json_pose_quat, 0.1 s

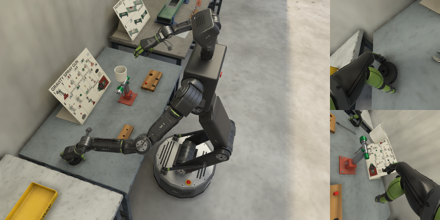R 451 -210 1023, 44 -1 -90, 58 76 28, 83, tips 15 -3 124, 23 96 126, 6 96 125, -10 40 66, -21 39 60. L 581 503 776, 1 0 -100, -97 -23 -1, 90, tips 15 6 125, 24 -100 126, 7 -99 126, -10 -40 66, -21 -39 60. Base. Camera -47 1006 2042, 16 -62 -77, -95 -31 6
{"right": {"position": [0.451, -0.210, 1.023], "rotation": [0.214, 0.335, 0.915, 0.074], "gripper": 0.083, "thumb": [0.015, -0.003, 0.124], "index": [0.023, 0.096, 0.126], "middle": [0.006, 0.096, 0.125], "ring": [-0.010, 0.040, 0.066], "little": [-0.021, 0.039, 0.060]}, "left": {"position": [0.581, 0.503, 0.776], "rotation": [0.003, -0.783, 0.622, -0.003], "gripper": 0.090, "thumb": [0.015, 0.006, 0.125], "index": [0.024, -0.100, 0.126], "middle": [0.007, -0.099, 0.126], "ring": [-0.010, -0.040, 0.066], "little": [-0.021, -0.039, 0.060]}, "base": [0.000, 0.000, 0.000]}

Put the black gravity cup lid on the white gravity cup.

{"right": {"position": [0.450, -0.210, 1.023], "middle": [0.006, 0.095, 0.125]}, "left": {"position": [0.581, 0.502, 0.771], "thumb": [0.015, 0.005, 0.125], "ring": [-0.010, -0.040, 0.065]}}
